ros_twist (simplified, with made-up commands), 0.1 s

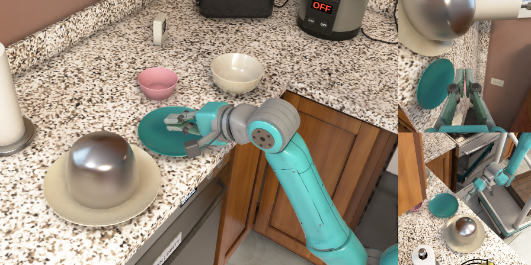R 907 219 1048, 87 22 -44, 42 12 90, 2. Camera 360 683 1654, 54 -53 -66, -66 -75 6

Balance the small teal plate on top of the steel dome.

twist: {linear: {x: -0.008, y: -0.126, z: -0.138}, angular: {x: 0.00, y: 0.00, z: 0.00}}
gripper: {position: 0.022}
